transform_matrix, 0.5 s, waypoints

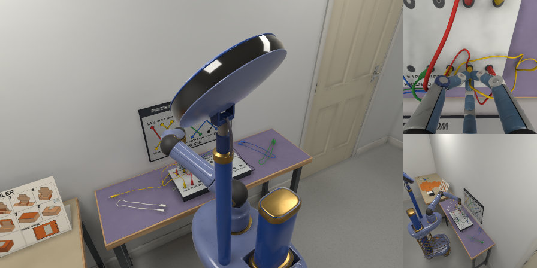R 581 -45 87, 0 0 -100, 63 77 0, 1, tips 0 -7 147, 7 4 147, -9 5 146. Base. Camera -504 500 1157, 69 -44 -57, -57 -82 -6
matrix: -0.773 0.634 0.005 0.581 0.634 0.773 -0.003 -0.045 -0.006 0.000 -1.000 0.087; gripper: 0.001; thumb: 0.000 -0.007 0.147; index: 0.007 0.004 0.147; middle: -0.009 0.005 0.146
base: 0.000 0.000 0.000

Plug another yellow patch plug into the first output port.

matrix: -0.774 0.634 0.000 0.581 0.634 0.774 -0.003 -0.046 -0.002 -0.003 -1.000 0.084; gripper: 0.000; thumb: 0.000 -0.004 0.144; index: 0.001 0.000 0.142; middle: -0.002 0.001 0.141
